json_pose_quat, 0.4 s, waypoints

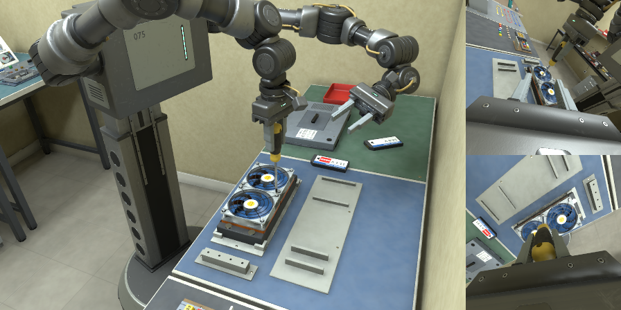R 512 20 230, 0 0 -100, 1 -100 0, 33. L 595 191 236, -24 -93 -27, -95 16 28, 46. Base. Camera 1023 -608 717, -61 58 -54, 72 69 -7
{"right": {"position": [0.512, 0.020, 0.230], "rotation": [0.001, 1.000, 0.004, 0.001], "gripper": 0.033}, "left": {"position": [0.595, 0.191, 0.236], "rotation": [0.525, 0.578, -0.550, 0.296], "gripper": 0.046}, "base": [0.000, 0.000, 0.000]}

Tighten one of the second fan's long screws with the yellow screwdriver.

{"right": {"position": [0.513, 0.020, 0.230], "rotation": [0.001, 0.879, 0.476, 0.001], "gripper": 0.000}}
